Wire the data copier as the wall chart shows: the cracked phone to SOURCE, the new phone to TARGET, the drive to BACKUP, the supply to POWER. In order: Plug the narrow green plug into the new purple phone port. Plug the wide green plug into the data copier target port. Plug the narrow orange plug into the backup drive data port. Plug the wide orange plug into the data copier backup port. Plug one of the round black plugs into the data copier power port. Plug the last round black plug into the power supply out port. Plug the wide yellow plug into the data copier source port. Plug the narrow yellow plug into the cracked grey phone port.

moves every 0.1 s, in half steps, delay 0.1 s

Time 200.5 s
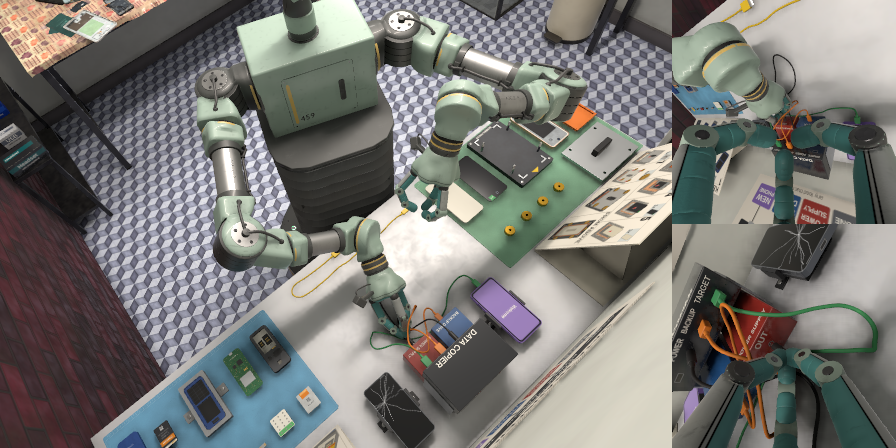C560 R510759322535552422465584541000t500497648i505505649m494507649e431694351 L522710371471587459555550567016t500516632i514492633m486492632e595688425

R508490484
R507490485
hold
hold
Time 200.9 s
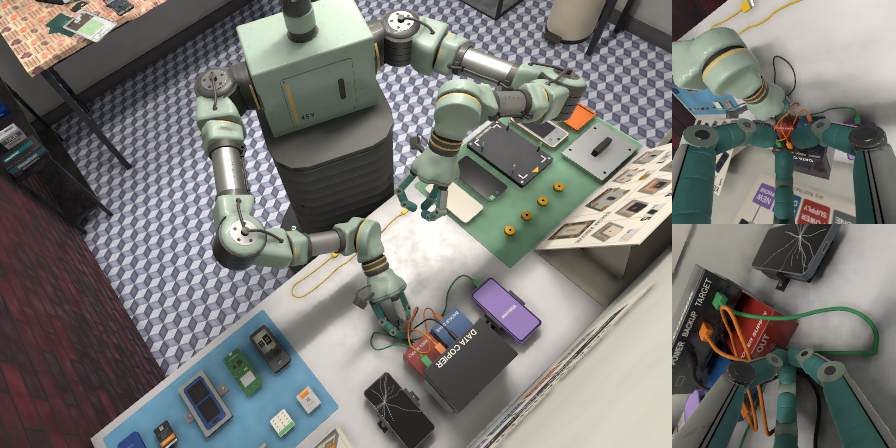C560 R510758321534553422465584541000t500498648i507508650m494508649e431693351 L521710371471587459555550567016t500516632i514492633m486492632e595688424

hold
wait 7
R509492489
R511490490
R514488490
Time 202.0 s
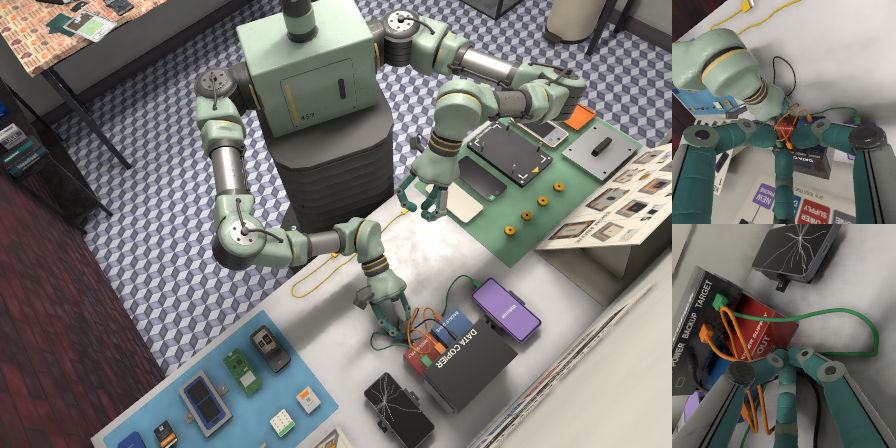C560 R510758321534553422465584542000t500498648i507508650m494508649e431693351 L521710371471587459555550567016t500516632i514492633m486492632e595688424

R515488491
hold
hold
hold
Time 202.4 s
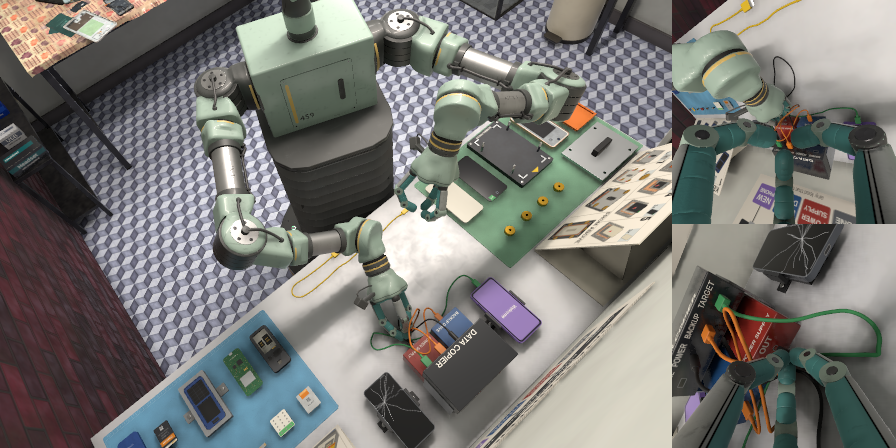C560 R511758321534553422465584542000t500498647i508510651m493507649e432693351 L521710371471587459555550567016t500516632i514492633m486492632e595688424

hold
hold
hold
hold
